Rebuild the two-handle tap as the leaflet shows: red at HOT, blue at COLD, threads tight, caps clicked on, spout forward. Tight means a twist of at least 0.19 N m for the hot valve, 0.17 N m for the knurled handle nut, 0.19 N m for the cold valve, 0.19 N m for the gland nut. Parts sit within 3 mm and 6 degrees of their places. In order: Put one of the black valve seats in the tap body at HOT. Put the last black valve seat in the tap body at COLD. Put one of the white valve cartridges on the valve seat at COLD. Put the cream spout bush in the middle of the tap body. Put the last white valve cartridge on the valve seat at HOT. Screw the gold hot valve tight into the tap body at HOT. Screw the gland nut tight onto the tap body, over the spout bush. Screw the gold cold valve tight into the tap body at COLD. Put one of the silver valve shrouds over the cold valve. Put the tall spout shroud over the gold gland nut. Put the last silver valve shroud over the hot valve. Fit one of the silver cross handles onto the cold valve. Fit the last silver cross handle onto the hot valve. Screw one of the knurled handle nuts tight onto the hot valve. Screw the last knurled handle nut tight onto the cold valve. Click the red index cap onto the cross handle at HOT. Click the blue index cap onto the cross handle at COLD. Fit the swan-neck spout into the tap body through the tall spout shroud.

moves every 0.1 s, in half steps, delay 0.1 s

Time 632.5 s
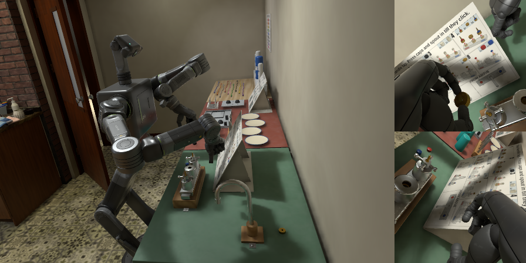C521 R500635509500600500517500598023t516521607i516573608m506544574r490540566l479539560e431593450 L476618554500600500400500508009t519471607i519437608m506455563r490457556l478458551e496549618

R500530503e501570508 L499530502e504536498
R499546502e501586511 L499544502e505550497
R499554502e501588511 L499552502e507554495
R497550503e501578508 L499550504e507550495
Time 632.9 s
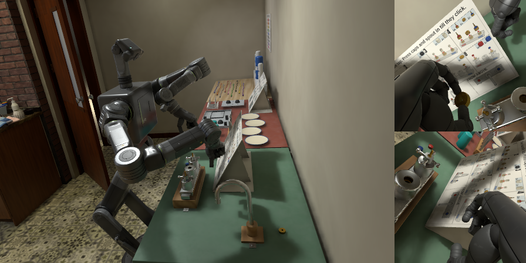C521 R500642509500600500517500598023t516521607i516573608m506544574r490540566l479539560e431605451 L476624554500600500400500508009t519471607i519437608m506455563r490457556l478458551e496556617

R499542504e502570507 L499544504e507546495
R499536504e505566507 L499538502e507544495
R499532502e505566507 L499532502e507542495
R499522502e506558505 L497522503e505534497
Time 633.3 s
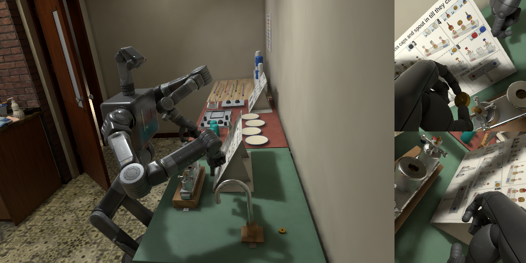C521 R500653509500600500517500598023t516521607i516573608m506544574r490540566l479539560e432624453 L476635554500600500400500508009t519471607i519437608m506455563r490457556l478458551e498569616

Re505536507
L497498503
hold
hold
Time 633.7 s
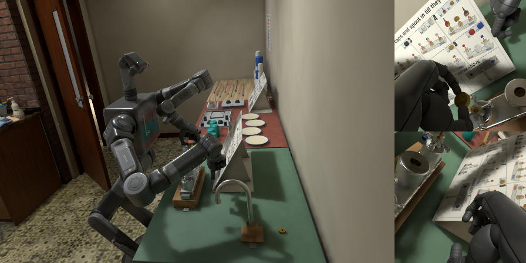C521 R500654509500600500517499598023t516521607i516573608m506544574r490540566l479539560e433629454 L476637554500600500400500508009t519471607i519437608m506455563r490457556l478458551e498570616

hold
R499498502 L501516506500498500500
L503534513500496500500
L501546514500496500500
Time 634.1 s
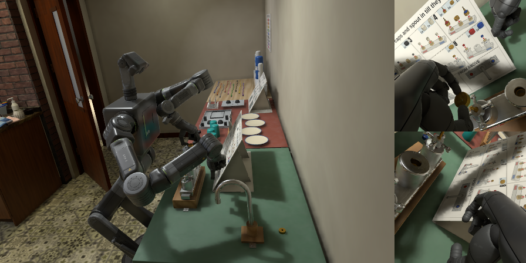C521 R500655509500600500517500598023t516521607i516573608m506544574r490540566l479539560e433629454 L476640554500600500400500507009t519471607i519437608m506455563r490457556l478458551e499572616

L500546510500496500500
L498530506
hold
hold
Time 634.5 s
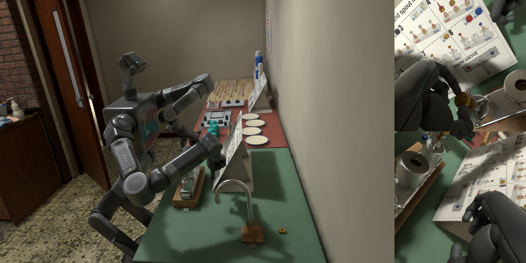C521 R500655509500600500517500598023t516521607i516573608m506544574r490540566l479539560e433629454 L477647556499600500400499505009t519471607i519437608m506455563r490457556l478458551e500576614

hold
hold
L500498503
L501498506
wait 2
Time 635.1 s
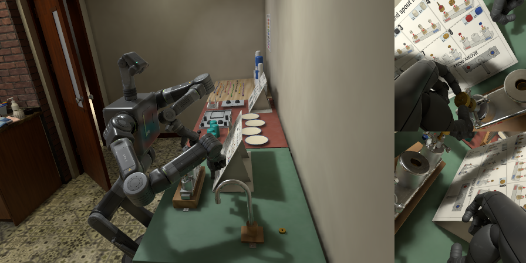C521 R500655509500600500517500598023t516521607i516573608m506544574r490540566l479539560e433629454 L477647556500600500400500505009t519471607i519437608m506455563r490457556l478458551e500576615

hold
L497500503
L496502505
L496504505
L497506503
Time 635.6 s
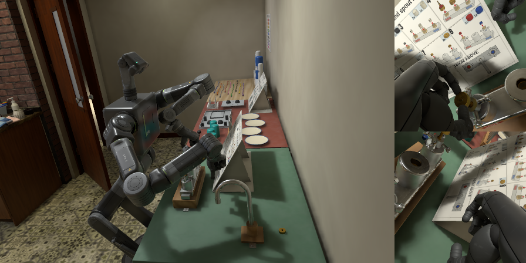C521 R500655509500600500517500598023t516521607i516573608m506544574r490540566l479539560e433629454 L477648557500600500400500505009t519471607i519437608m506455563r490457556l478458551e500576615

L499506502
L499508502
L497508503
L497508503
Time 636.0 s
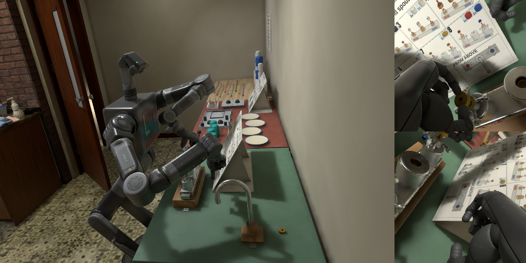C521 R500655509500600500517500598023t516521607i516573608m506544574r490540566l479539560e433629454 L477650556500600500400500505009t519471607i519437608m506455563r490457556l478458551e500577614

L497508503
L499508502
L499508502
L499508502
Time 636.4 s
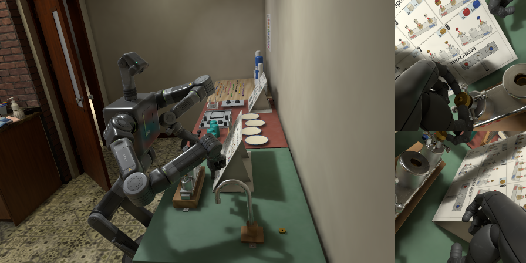C521 R500655509500600500517500598023t516521607i516573608m506544574r490540566l479539560e433629454 L476652557500600500400500505009t519471607i519437608m506455563r490457556l478458551e500579614

hold
L499498502
hold
hold
hold
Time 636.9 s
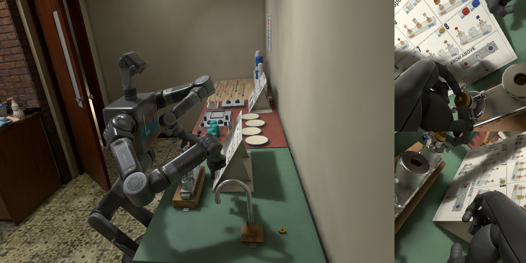C521 R500655509500600500517500598023t516521607i516573608m506544574r490540566l479539560e433629454 L476652557500600500400500505009t519471607i519437608m506455563r490457556l478458551e500579614

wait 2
L499498502500540500500t500491496i501512494
L500498500498582499500i501513494
L500498500498600499500
L500498500498596499500t500493497i502510496
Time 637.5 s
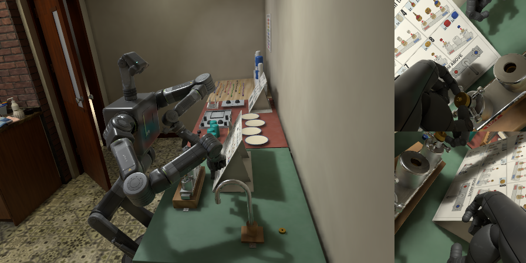C521 R500655509500600500517500598023t516521607i516573608m506544574r490540566l479539560e433629454 L477652556500600500409500541009t519471607i518437608m506455563r490457556l478458551e501577621

L500498500500560500500t500497499i501503499
L497498500500516500500t500501500i500499500
L496500502500458500500t499502500i500498500
L494500501500414500500t500502500i500498499e500506405
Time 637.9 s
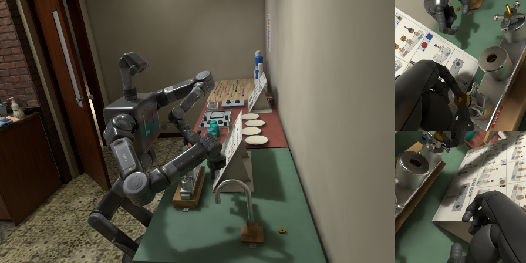C521 R500655509500600500517500598023t516521607i516573608m506544574r490540566l479539560e433629454 L477652556500600500421500561011t518472607i518436609m506455563r490457556l478458551e502577631

L494500501500392500500t500503500i500498499
L494498501500386500500t499506501i499494500m500500502r500501501l500501501
L495498503501386498500t499505500i499494500m500501506r500503503l500502504e492558408
L496498505501386498500t499502499i499496500r500502506l500501503e492574427
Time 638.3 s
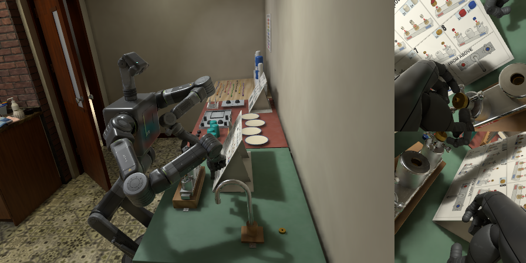C521 R500655509500600500517500598023t516521607i516573608m506544574r490540566l479539560e433629454 L476652556499600499401499488020t518477608i517430608m506456565r490459557l478460553e500583610

L495498503501386498500m500500506l501502503e488546439
L496498502501386498500m500500506r500500503l501501504e482508446
L496496499501388498500i500501500r500500502e485496462
L497498500500388500500r500500502l500499503
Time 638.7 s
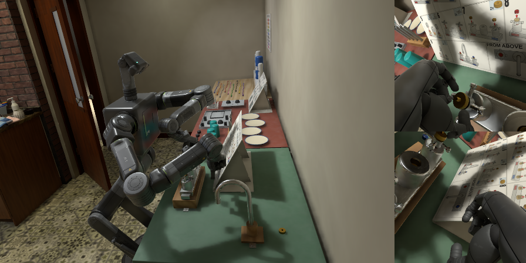C521 R500655509500600500517500598023t516521607i516573608m506544574r490540566l479539560e433629454 L476652556500600499434500425020t517477606i517429608m506456572r490460562l479461557e498588601

L499498502500390500500r500500502l500500502
L499498502500390500500r500500502e505522507
L500498500499390502500r500500502
L500498500499390502500
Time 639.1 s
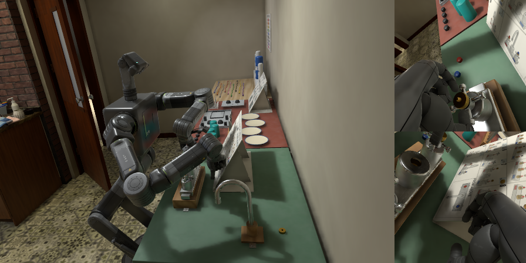C521 R500655509500600500517500598023t516521607i516573608m506544574r490540566l479539560e433629454 L475652555501600500509500400019t517477606i517430608m506456574r490460565l478461559e498592600

L500498500500390500500
L500500500500390500500e517502555
L502498501498390499500
L500498503498390499500e517494584
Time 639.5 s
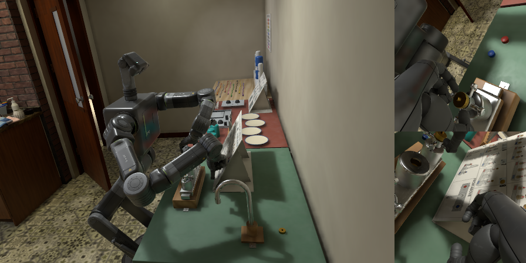C521 R500655509500600500517500598023t516521607i516573608m506544574r490540566l479539560e433629454 L476652555501600500584499446019t517477606i517430608m506456574r490460566l478461559e502594613

L500498503499390502500
L502498504499390502500
L502498504497388500500
L500498503498388499500
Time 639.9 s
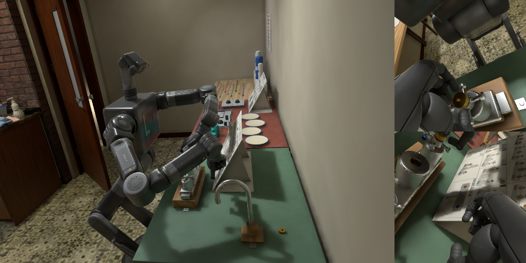C521 R500655509500600500517500598023t516521607i516573608m506544574r490540566l479539560e433629454 L476652555500600501597500523019t517477606i517430608m506456574r490460566l478461559e504593632

L499498504498390499500
L499498504498394499500t500497500i501503500e484436574
L496498505496414499500t500495500i501505500e479418545
L497498503496438499500i501505500e477410512
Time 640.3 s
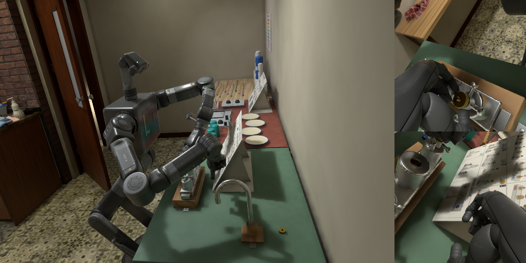C521 R500655509500600500517500598023t516521607i516573608m506544574r490540566l479539560e433629454 L477652555500600500556500583015t517475606i518432608m506456574r490460566l478461559e502581646

L497498503498450499500t500497500i500505500
L496498502500454500500t500498500i500505500e465390464
L496498505500462500500t500502500i500501500e453378441
L499498504500478500500t501497498i501504497m500500499r500500499l500500499
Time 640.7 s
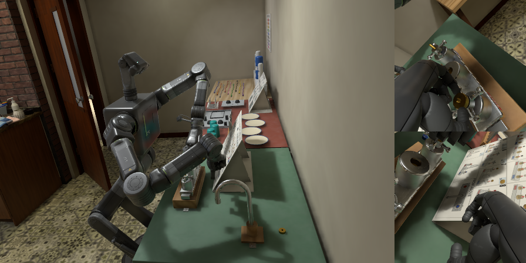C521 R500655509500600500517500598023t516521607i516573608m506544574r490540566l479539560e433629454 L477652555500600500526500596012t517473607i518436609m507456574r490460566l478461559e494558640

Lt501492497i501508496m500500497r500500497l501500497
Lt501491497i502509495
Lt500496499i501505498m500500497r500500497l501499497
Lt500498499i501504498m500500497r500500497l501499497
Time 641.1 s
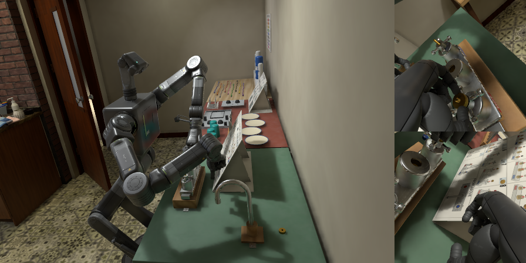C521 R500655509500600500517500598023t516521607i516573608m506544574r490540566l479539560e433629454 L477652555500600500523500597010t518472606i518436608m507456571r490460562l479461556e493555638

Lt500497498i501506497m500500497
L499498502500510497500m500500497r500500497l500500498
L499498502501536498500t499499499i500505498m500500497l500500498
L499498502500558500500m500500497r500499497l500500498
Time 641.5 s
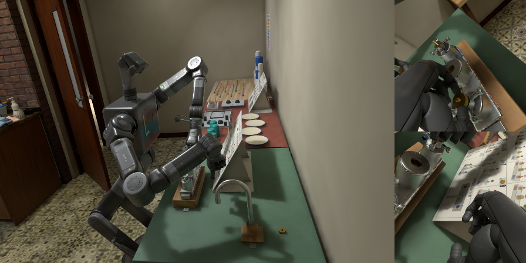C521 R500655509500600500517500598023t516521607i516573608m506544574r490540566l479539560e433628454 L477652555501600501533499594010t518472606i518436608m507456567r491460559l479460553e496562642

L500498503499572502500t499498498i501505498m500500497l500499498
L499500502500590500500t499497498i501507497
L497500500500604500500t499496498i501508496m500499498r499499499
L496500502500612503500t500495498i502510495l500499499
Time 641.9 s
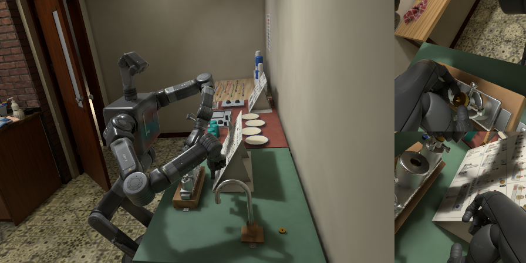C521 R500655509500600500517500598023t516521607i516573608m506544574r490540566l479539560e433628454 L477652555501600500582499557010t518471605i517435608m507456564r490459557l479459552e503584640

L496500502502614501500t499494498i502511495r499499499
L496500502500614500500r500498499
L495500503500612500500
L495500503501612498500i502511494
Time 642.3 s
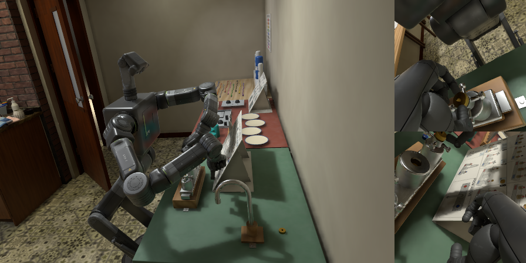C521 R500655509500600500517500598023t516521607i516573608m506544574r490540566l479539560e433628454 L476652555500600499598500479010t518470606i517436608m507455563r490457556l478458551e504591621

L495500503501610498500
L496500505501612498500e484526425
L496500505501612498500
L496500505501612498500
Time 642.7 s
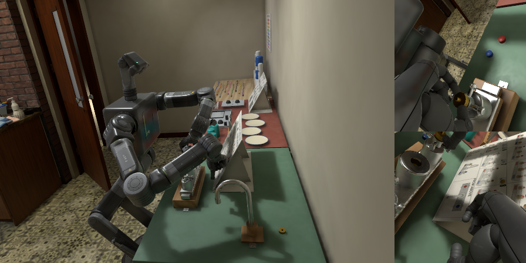C521 R500655509500600500517500598023t516521607i516573608m506544574r490540566l479539560e433629454 L476652555500600499561499421010t518471606i518436608m507455563r490457556l478458551e501592609

L498500506501612498500
L499500504501612498500
L499500504501612498500
L499500504501610498500
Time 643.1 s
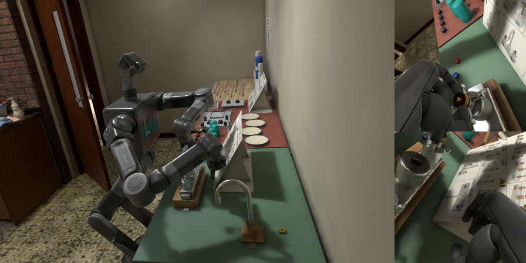C521 R500655509500600500517500598023t516521607i516573608m506544574r490540566l479539560e433629454 L476652555500600500484499401010t518470606i518436608m507455563r490457556l478458551e498591600

L499500504501612498500
L500500503500610500500
L500500503500610500500e511486534
L500500503500612500500e518500554
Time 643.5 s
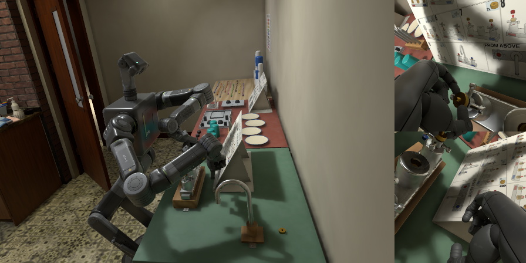C521 R500655509500600500517500598023t516521607i516573608m506544574r490540566l479539560e433629454 L476652556500600499418500443010t518470606i518436608m507455563r490457556l478458551e498586601

L500500503500612500500e514470563
L502500501501610498500
L502500501501612498500e513478595
L500500500500612500500
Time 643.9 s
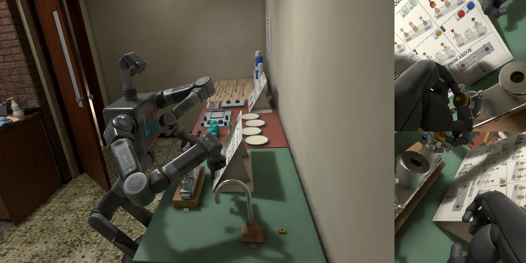C521 R500655509500600500517500598023t516521607i516573608m506544574r490540566l479539560e433629454 L476652556500600500402500520010t518470606i518436608m507455563r490457556l478458551e501580614

L500500500500602500500t500496498i502508496
L499498502498560499500t500499499i500503499
L499498502498512499500t500501500i500499500
L496498502500454500500t499502500
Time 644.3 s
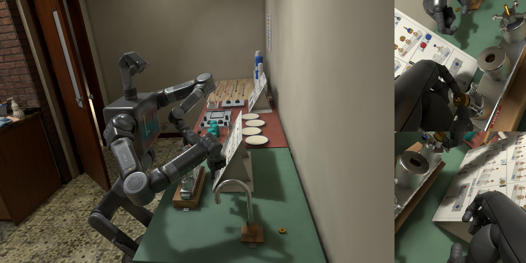C521 R500655509500600500517500598023t516521607i516573608m506544574r490540566l479539560e433629454 L477652556500600500429501570010t518470606i517435608m507455563r490457556l478458551e503579634

L496500502500410500500t499503501i500498500
L496500502500392500500t500503501i500498500
Re498500499 L496498502500386500500t499504500i499495500m500501502r500501502l500501501e484514389
L497496503500386500500t500503500m500501506r500502504l500501503e483526406
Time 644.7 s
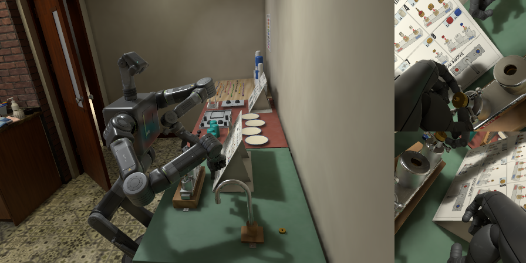C521 R500655509500600500517500598023t516521607i516573608m506544574r490540566l479539560e433628454 L476653556499600499400499506016t517475606i517432608m507455563r490457556l478459551e501583614

L497496503501386498500i500498500r500501503l500502506
L497498503501388498500t500501500m500500506r500501506e485536439
L496498502501388498500m500500506l500500502e483510451
L497498500502388501500r500500504l501500502e486500466
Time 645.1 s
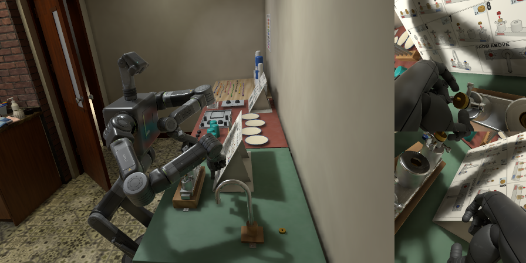C521 R500655509500600500517500598023t516521607i516573608m506544574r490540566l479539560e433629454 L476653556500600499427500431019t517477606i517429608m507456571r490459563l478461556e498589601

L497496500500388500500r500500502
L497500500500388500500i500500499r500500502
L499498502500390500500l500500502
L500498500499388502500r500501501
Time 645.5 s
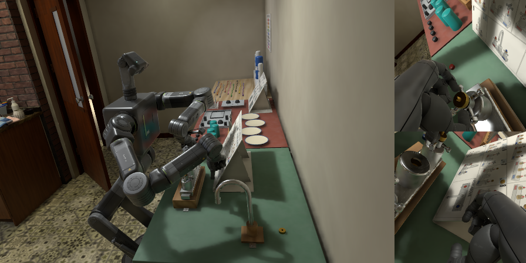C521 R500655509500600500517500598023t516521607i516573608m506544574r490540566l479539560e433628454 L475652555500600500490500400019t517477606i517430608m507456574r490459565l479461558e497591599

L500498500499388502500
L500500500500388500500
L500498500500390500500e517506558
L500498503500390500500
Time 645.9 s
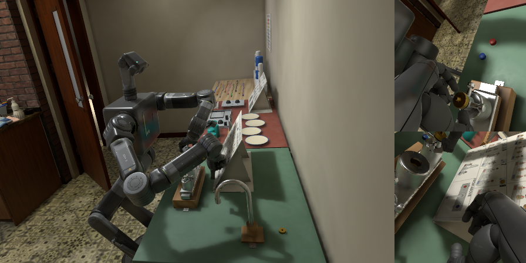C521 R500655509500600500517500598023t516521607i516573608m506544574r490540566l479539560e433628454 L476652555500600500573500432019t517477606i517430607m507456574r490460566l478461559e501595609

L500498503498390499500
L500500503497390500500
L502498504497390500500
L502498504498390499500
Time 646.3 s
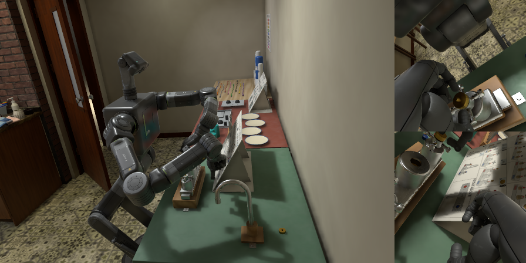C521 R500655509500600500517500598023t516521607i516573608m506544574r490540566l479539560e433628454 L476653555500600500600500505019t517477606i517430607m507456574r490460566l478461559e504596628

L500498503498390499500
L500498503498388499500
L499498504497396500500t500497500i500503500
L497496503497426500500t500495500i500505500e486438546
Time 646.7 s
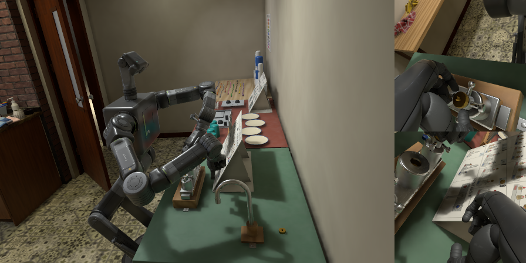C521 R500655509500600500517500598023t516521607i516573608m506544574r490540566l479539560e433628454 L477653555500600501572499569019t517477606i517430607m507456574r490460566l478461559e504592642

Re501498498 L496496505497456500500e487438516
L497498503498470499500i501504500e487438500
L497500503498472499500t501498500i501505500
L499498502500472497500t500503500i500500501
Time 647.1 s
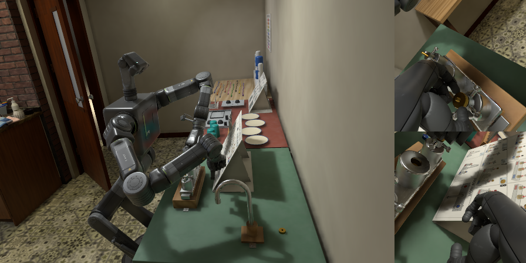C521 R500655509500600500517500598023t516521607i516573608m506544574r490540566l479539560e433629453 L477652555500600500543500590011t517472606i518435608m507456574r490460566l478461559e500576647

L499498504498472499500t500498499i500503499m500500499r500500499l500500499e484444485
L490500502499476502500t501493497i501506496m500500497r500500497l501500497e470402455
L495498503500478500500t501491497i502509495e451376430
L502498504501486498500t501492497m500500497r500500497l501499497e460414447
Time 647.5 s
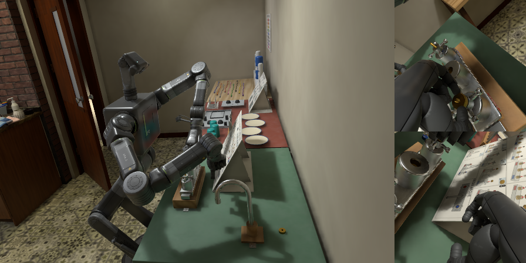C521 R500655509500600500517500598023t516521607i516573608m506544574r490540566l479539560e433628454 L476653555500600499528501596010t517471606i518437607m507456572r490460564l479461557e497565643

Lt502490496i502510496m500500497r500500497l500500498
Lm500500497r500500497l500500498
Li501511496m500500497r500500497l500500498
Lm500500497r500500497l500499498
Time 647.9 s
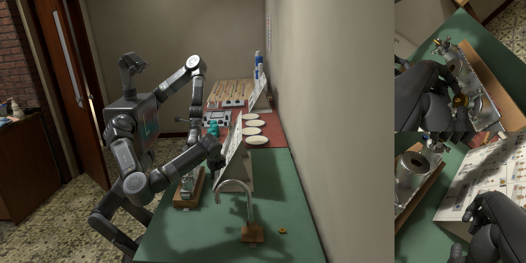C521 R500655509500600500517500598023t516521607i516573608m506544574r490540566l479539560e433628454 L477652555500600500523500597009t518470606i519436608m507456568r490460560l479460554e492554637

Lm500500497l500499498
L499500502500510500500
L500500500500538500500i502511495m500499497r500499499l500499498
L499500502500562500500
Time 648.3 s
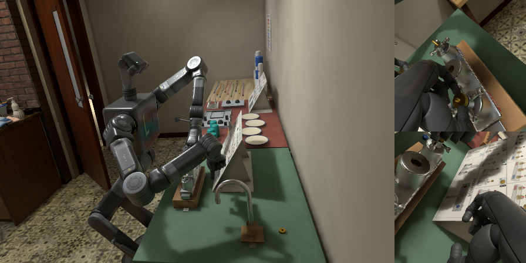C521 R500655509500600500517500598023t516521607i516573608m506544574r490540566l479539560e433628454 L477652555500600500534499594009t518471606i518437608m507456564r491460558l478459552e496562642

L499500502500580500500
L497500500500594500500r499499499
L497500500500608500500
L497500500499612502500
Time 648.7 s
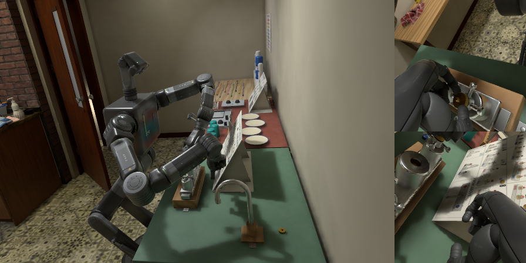C521 R500655509500600500517500598023t516521607i516573608m506544574r490540566l479539560e433628454 L477652555501600500578499563009t518470606i518437608m507455563r490459557l478458551e502581643

L496500502499614502500r500498499
L496500502500614500500
L496500502501614498500
L496500502500614500500
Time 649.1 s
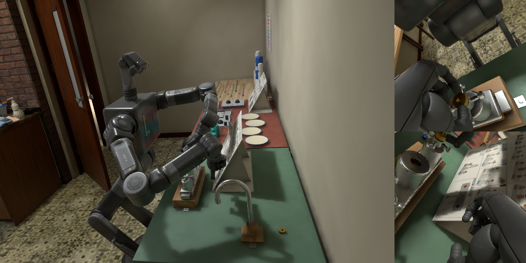C521 R500655509500600500517500598023t516521607i516573608m506544574r490540566l479539560e433628454 L476652555501600500597499476009t518470606i518436608m507455563r490457556l478458551e503590620

L496500502500614500500e482510411
L495500503501614498500e482528424
L496500505501614498500
L497500503501612498500
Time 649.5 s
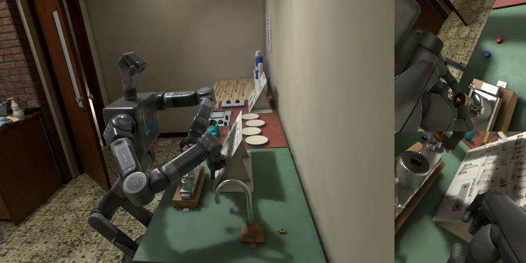C521 R500655509500600500517500598023t516521607i516573608m506544574r490540566l479539560e433628454 L476652555500600499558499419009t518470606i519437608m507455563r490457556l478458551e501593608

L497500503501612498500
L496500505501612498500
L499500504500614500500
L499500504500612500500
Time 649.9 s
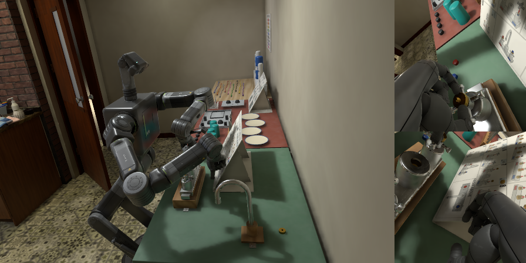C521 R500655509500600500517500598023t516521607i516573608m506544574r490540566l479539560e433628454 L476652555500600499481499402009t518470606i519437608m507455563r490457556l478458551e498591600

L499500504501612498500
L499500504501612498500
L499500504501610498500e512494536
L500500503500610500500e518504554
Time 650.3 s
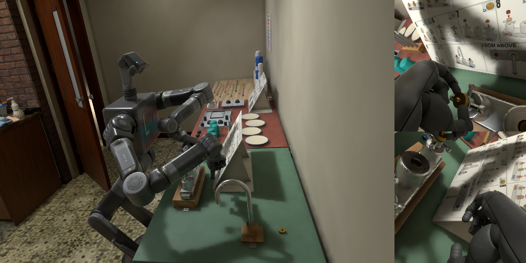C521 R500655509500600500517500598023t516521607i516573608m506544574r490540566l479539560e433628454 L476652556500600500410500455009t518470606i519437608m507455563r490457556l478458551e499585604

L500500503500612500500e517468565
L500500503500612500500
L500500503500610500500e513480601
L500500503500610500500
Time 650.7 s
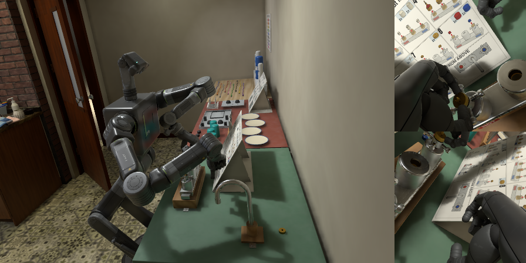C521 R500655509500600500517500598023t516521607i516573608m506544574r490540566l479539560e433628454 L476652556500600500403500525009t518470606i518436608m507455563r490457556l478458551e501580615

L500500503500594500500t500494497i501507497
L499498502498554499500t500499500i500501500
L497498503499500502500t500501500i500499500
L497500503499442502500t500502500i500498500
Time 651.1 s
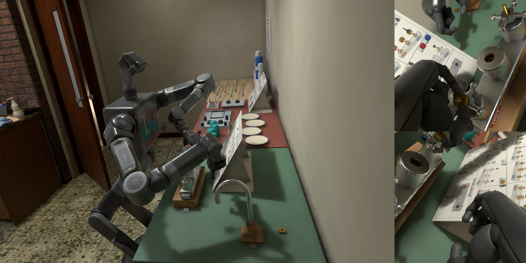C521 R500655509500600500517500598023t516521607i516573608m506544574r490540566l479539560e433628454 L477652556501600500427500568010t519470606i518435608m507455563r490457556l478458551e503579634

L497500503499404502500t500503500i500498500
L496498502500390500500t500503500i500498500
L496498502500388500500t499505500i499495499m500501503r500502502l500501502e483518391
L496498502500386500500m500501506r500501504l500501503
